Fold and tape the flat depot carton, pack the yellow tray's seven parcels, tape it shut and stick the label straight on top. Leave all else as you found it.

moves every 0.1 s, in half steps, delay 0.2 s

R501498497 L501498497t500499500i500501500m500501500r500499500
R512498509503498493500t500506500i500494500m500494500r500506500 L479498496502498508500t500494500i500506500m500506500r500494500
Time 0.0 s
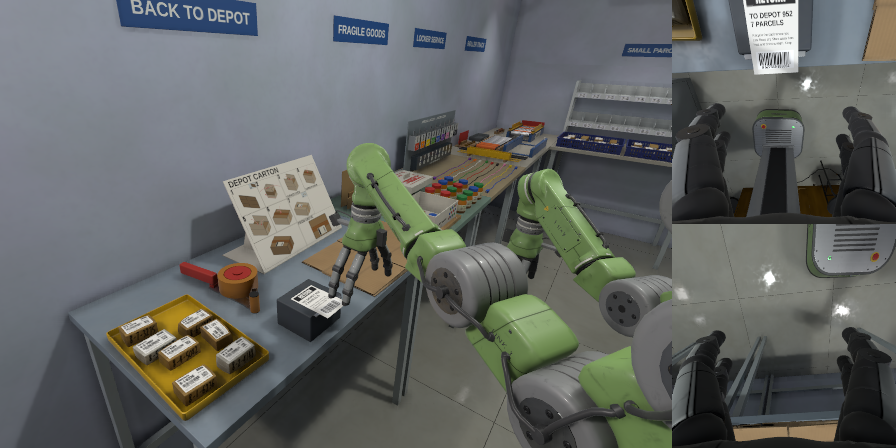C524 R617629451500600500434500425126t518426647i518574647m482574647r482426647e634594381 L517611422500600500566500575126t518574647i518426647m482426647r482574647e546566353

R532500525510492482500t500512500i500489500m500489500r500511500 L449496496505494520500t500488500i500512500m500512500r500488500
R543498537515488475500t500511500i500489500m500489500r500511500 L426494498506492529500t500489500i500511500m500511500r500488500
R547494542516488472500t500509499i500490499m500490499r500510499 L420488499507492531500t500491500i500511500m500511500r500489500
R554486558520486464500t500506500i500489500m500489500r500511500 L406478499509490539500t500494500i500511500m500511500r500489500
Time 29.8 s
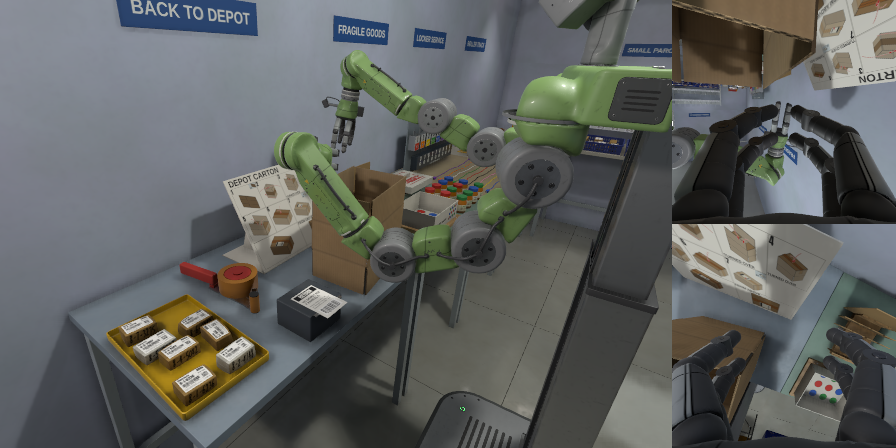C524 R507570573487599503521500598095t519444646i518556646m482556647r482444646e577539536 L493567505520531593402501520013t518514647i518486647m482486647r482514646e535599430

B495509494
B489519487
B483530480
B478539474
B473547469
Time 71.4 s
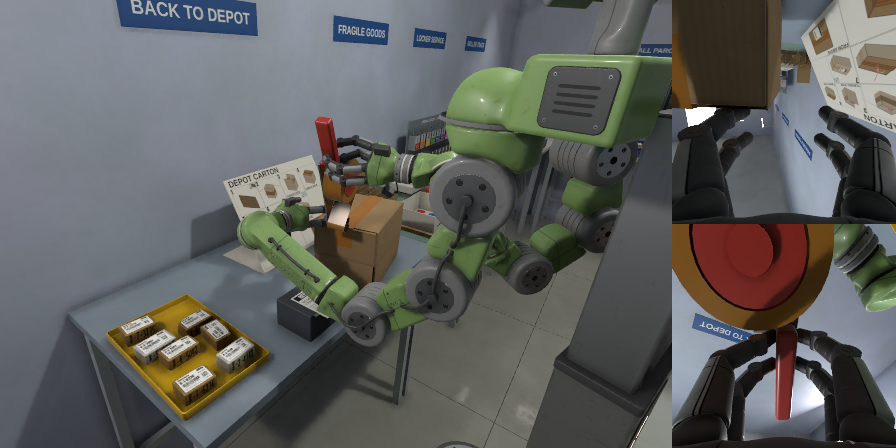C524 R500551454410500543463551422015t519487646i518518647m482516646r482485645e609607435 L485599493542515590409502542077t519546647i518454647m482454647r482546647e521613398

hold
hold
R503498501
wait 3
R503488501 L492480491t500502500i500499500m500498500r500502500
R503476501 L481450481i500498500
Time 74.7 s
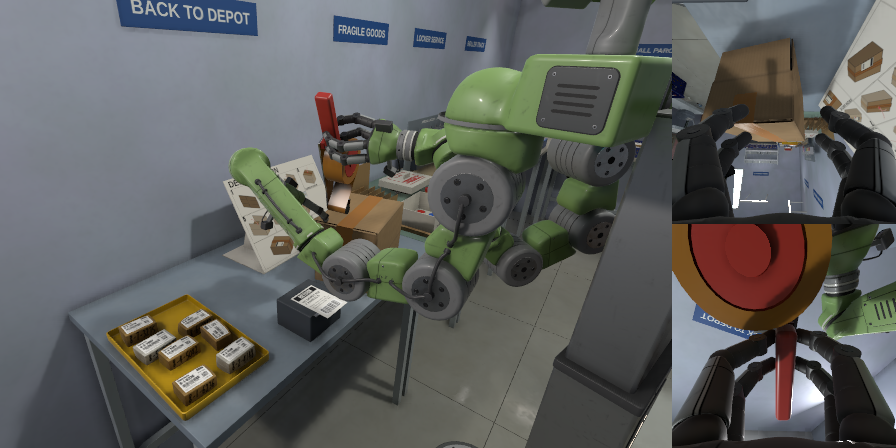C524 R499540453409500541465551422015t518487646i518518647m482516646r482485645e601602434 L483599476544571555422500562080t519548647i518452647m482453647r482548647e510593404

Ri502455471m502459474r502539477 B517530559
Ri502455471m502459474r502539477 B519535567
Ri502455471m502459474r502539477 B521538573
Ri502455471m502459474r502539477 B521539576
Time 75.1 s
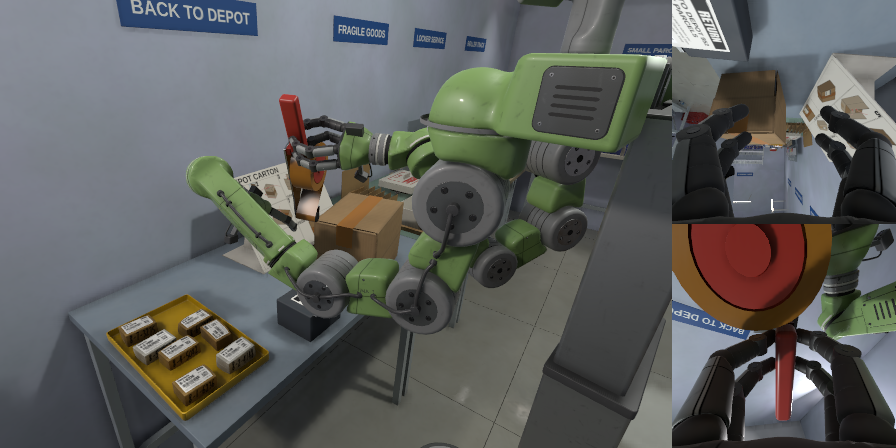C524 R479540436404500528476551418015t518487646i518518647m482516646r482485645e583602431 L460600457536571561414500551080t519548647i518452647m482453647r482548647e498593390

Ri502455471m502459474r502539477 B521540577
Ri502455471m502460474r502539477 B520540576
Rt499526486i502455471m502460474r502539477 B520538572
Ri502455471m502460474r502539477 B518534566
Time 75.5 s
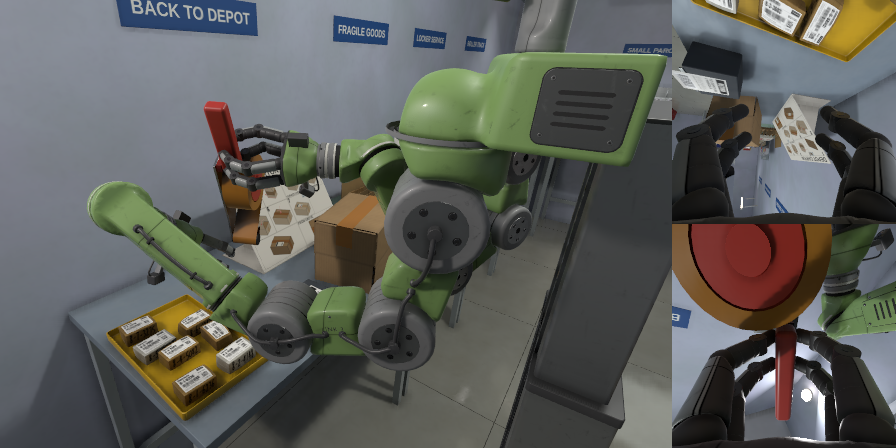C524 R454540403400500506495551414015t518487646i518518647m482516646r482485645e557602422 L431600420522571567405500531080t519548647i518452647m482453647r482548647e482593362

Ri502455471m502460474r502539477 B516530559
Ri502455471m502460474r502539477 B514524549
Ri502455471m502460474r502539477 B511519537
Ri502455470m502460474r502539477 B507512524
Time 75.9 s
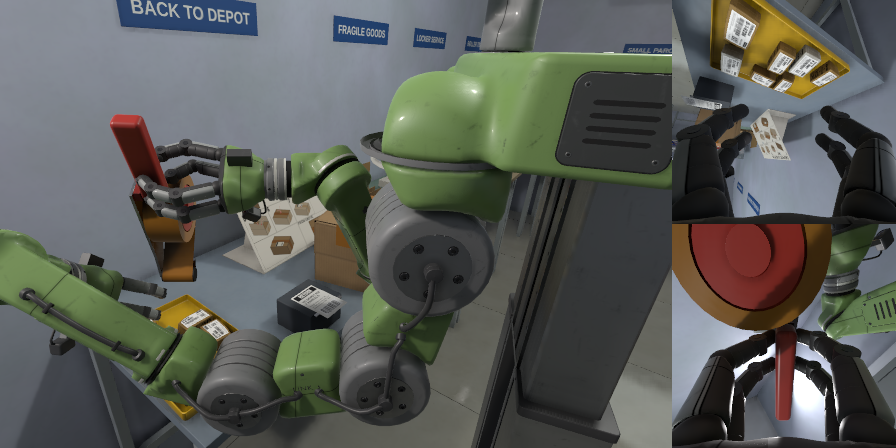C524 R438541369401500486512552415015t518487646i518518647m482516646r482485645e536602408 L412600381508570570401500511080t519548647i518452647m482453647r482548647e474593336

Ri502455470m502460474r502539477 B503506511
Ri502455470m502460474r502539477
Ri502455470m502460474r502539477
Ri502455470m502459474r502539477
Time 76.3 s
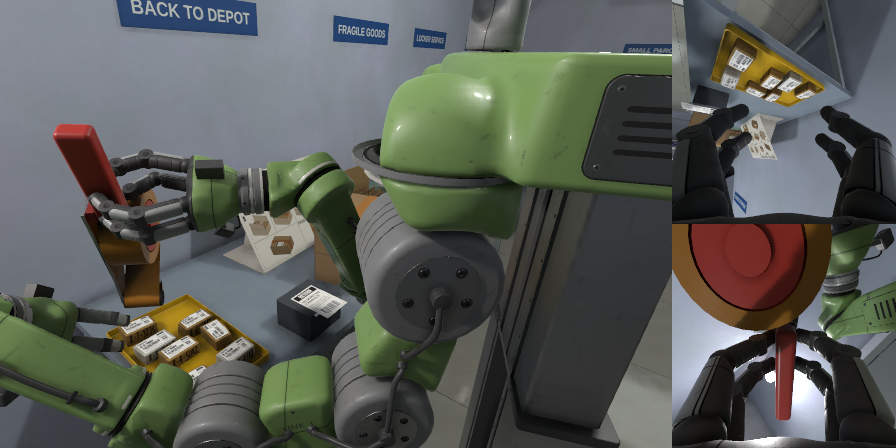C524 R434540355402500479518552416015t518487646i518518647m482516646r482485645e528602402 L407600365503570571400500503080t519548647i518452647m482453647r482548647e473593325

Ri502455470m502459474r502539477
Ri502455470m502459474r502539477
Ri502455470m502459474r502539477
Ri502455470m502459473r502539477
